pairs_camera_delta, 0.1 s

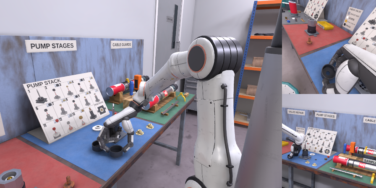R -106 240 754, -1 100 -8, -100 -2 -6, 33, tips 22 29 164, 22 104 165, 9 62 100, -14 57 89, -30 56 80. Camera 1281, 3 -95 -30

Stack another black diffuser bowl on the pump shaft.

position x=-1 y=-20 z=-5 rotation rx=+0.0 ry=+0.5 rz=+0.1 grip=-15 thumb thumb_x=+1 thumb_y=+8 thumb_z=-2 index index_x=+1 index_y=-8 index_z=-2 middle middle_x=+0 middle_y=+0 middle_z=-4 ring ring_x=+0 ring_y=+1 ring_z=-4 little little_x=+1 little_y=+1 little_z=-3
